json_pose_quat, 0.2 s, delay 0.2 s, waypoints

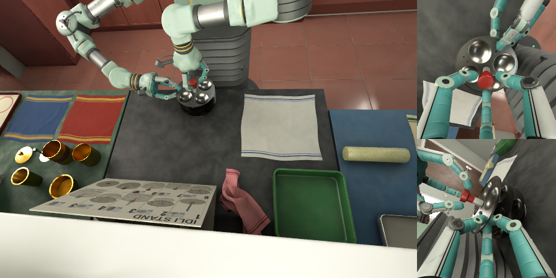R 375 -123 93, 9 98 -18, -2 -18 -98, 0, tips 0 -8 145, 5 4 145, -4 4 146. L 384 -52 150, 0 0 -100, -65 -76 0, 38, tips 0 27 146, 24 -14 146, -24 -14 147. Base. Camera 905 123 751, -43 -14 -89, -9 99 -12
{"right": {"position": [0.375, -0.123, 0.093], "rotation": [0.640, -0.767, 0.039, -0.028], "gripper": 0.000, "thumb": [0.000, -0.008, 0.145], "index": [0.005, 0.004, 0.145], "middle": [-0.004, 0.004, 0.146]}, "left": {"position": [0.384, -0.052, 0.150], "rotation": [0.000, -0.938, 0.346, 0.001], "gripper": 0.038, "thumb": [0.000, 0.027, 0.146], "index": [0.024, -0.014, 0.146], "middle": [-0.024, -0.014, 0.147]}, "base": [0.000, 0.000, 0.000]}

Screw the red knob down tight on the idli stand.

{"right": {"position": [0.375, -0.123, 0.092], "gripper": 0.046, "thumb": [0.000, 0.023, 0.123], "index": [-0.030, -0.017, 0.108], "middle": [0.031, -0.018, 0.107]}, "left": {"rotation": [0.002, -0.982, -0.191, -0.001], "gripper": 0.037, "index": [0.023, -0.013, 0.146], "middle": [-0.023, -0.014, 0.147]}}
